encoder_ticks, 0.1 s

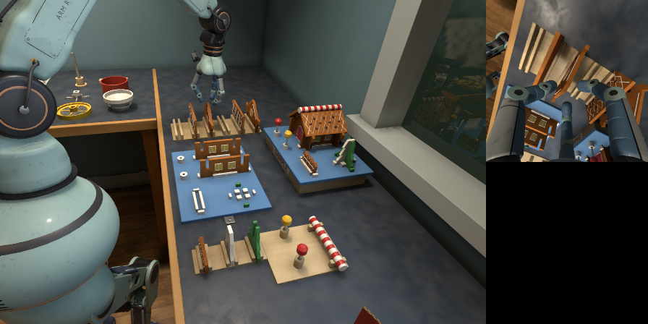R joints 34 30 90 10 56 28, 425 -282 122, -3 8 -100, 38 -92 -8, 37, tips 0 -26 147, 23 14 147, -23 13 146. Torso joints 240. Base. Camera -493 -479 532, 81 6 -58, 11 -99 5
2436,2387,3077,2159,2687,2368,37,0,-26,147,23,14,147,-23,13,146,240,0,0,2048

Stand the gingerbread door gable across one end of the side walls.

2436,2394,3081,2160,2676,2366,28,0,-21,147,19,11,147,-20,11,147,240,0,0,2048
